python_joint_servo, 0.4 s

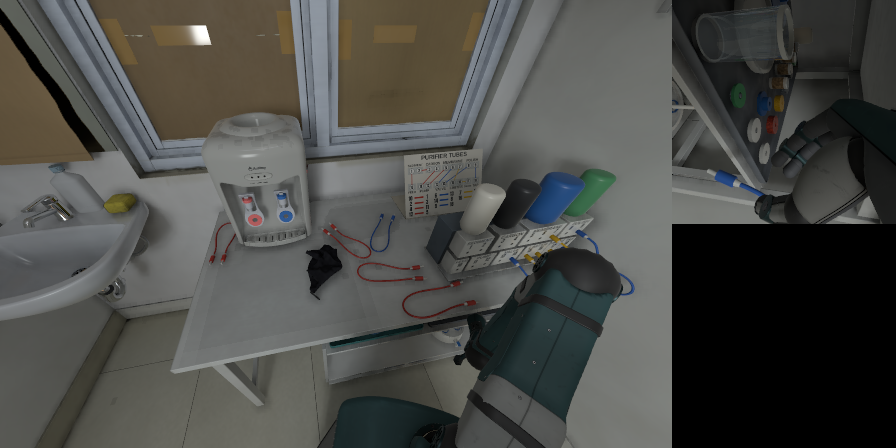R joints 31 55 131 -65 -53, 463 -260 577, 18 -66 -73, 98 16 10, 30, tips 15 24 124, 21 69 125, 4 69 125. Torso joints 437. Base. Camera 22 190 1397, 73 15 -66, 20 -98 0
arm.servo_j([0.536, 0.964, 2.292, -1.139, -0.921])
arm.gripper.move(0.030)
arm.move_thumb(0.015, 0.024, 0.124)
arm.move_index(0.021, 0.069, 0.125)
arm.move_middle(0.004, 0.069, 0.125)
torso.move(0.437)
base.move(0.000, 0.000, 0.000)

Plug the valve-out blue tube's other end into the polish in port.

arm.servo_j([0.518, 0.982, 2.280, -1.167, -0.940])
arm.move_thumb(0.015, 0.025, 0.125)
arm.move_index(0.021, 0.069, 0.126)
